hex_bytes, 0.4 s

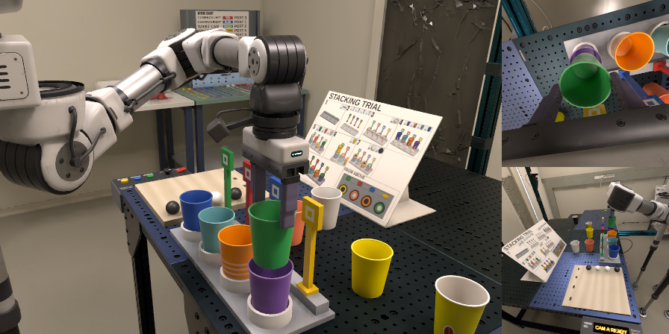R 35 280 573, 0 100 0, -49 0 87, 71. Base. Camera 492, 0 35 94, 100 -1 0

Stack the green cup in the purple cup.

803802A9F8008008005EC800800800
